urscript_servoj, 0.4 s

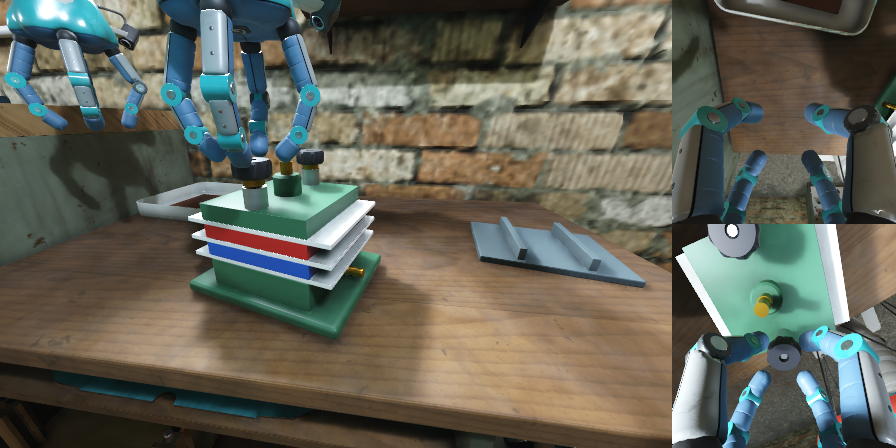R joints 107 7 -64 79 95 -98 -98, 366 120 151, 0 0 -100, -98 -22 0, 38, tips 0 -26 123, 26 0 123, 0 26 123, -26 0 123. L joints 96 86 -75 106 -73 93 1, 454 367 171, -1 0 -100, 76 -66 -1, 49, tips 0 31 123, 31 0 123, 0 -31 123, -32 0 123. Torso joints 266. Base. Head 10 22. Camera 171 16 170, 91 16 -37, 18 -98 0
servoj([1.8750, 0.1223, -1.1170, 1.3838, 1.6519, -1.7135, -1.7025]) # right
rq_move(178) # right
set_thumb([0.000, -0.026, 0.123]) # right
set_index([0.026, 0.000, 0.123]) # right
set_middle([0.000, 0.026, 0.123]) # right
set_ring([-0.026, 0.000, 0.123]) # right
servoj([1.6713, 1.4931, -1.3040, 1.8435, -1.2801, 1.6219, 0.0123]) # left
rq_move(155) # left
set_thumb([0.000, 0.031, 0.123]) # left
set_index([0.031, 0.000, 0.123]) # left
set_middle([0.000, -0.031, 0.123]) # left
set_ring([-0.032, 0.000, 0.123]) # left
set_torso([0.266])
set_base([0.000, 0.000, 0.0000])
set_head([0.1762, 0.3835])

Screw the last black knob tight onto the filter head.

servoj([1.8415, 0.1077, -1.1193, 1.3806, 1.6232, -1.7127, -2.6452]) # right
rq_move(199) # right
set_thumb([0.000, -0.021, 0.123]) # right
set_index([0.021, 0.000, 0.123]) # right
set_middle([0.000, 0.021, 0.123]) # right
set_ring([-0.021, 0.000, 0.123]) # right
servoj([1.6635, 1.4907, -1.3078, 1.8437, -1.2843, 1.6145, 0.0115]) # left
rq_move(156) # left
set_ring([-0.031, 0.000, 0.123]) # left
set_torso([0.268])
